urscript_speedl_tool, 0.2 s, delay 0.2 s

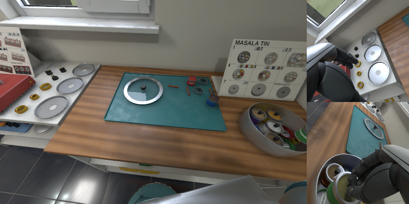R 560 339 159, -4 100 1, -90 -4 43, 6, tips 15 36 124, 25 56 125, 6 57 125. L -465 95 128, 0 100 0, 20 0 -98, 96, tips 15 12 123, 21 -106 124, 4 -106 125. Base. Head -11 50. Camera 493, 0 77 64, 100 0 0

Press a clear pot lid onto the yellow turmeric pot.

speedl(in_tool([-0.004, -0.005, 0.154, 0.05, 0.02, 0.00]), a=5) # right
rq_move(255) # right
set_thumb([0.000, 0.000, 0.000]) # right
set_index([0.000, 0.000, 0.000]) # right
set_middle([0.000, 0.000, 0.000]) # right
speedl(in_tool([0.000, 0.000, 0.000, 0.00, 0.00, 0.00]), a=5) # left
rq_move(0) # left
set_thumb([0.000, 0.000, 0.000]) # left
set_index([0.000, 0.000, 0.000]) # left
set_middle([0.000, 0.000, 0.000]) # left
set_base([0.000, 0.000, 0.00])
set_head([0.00, 0.00])
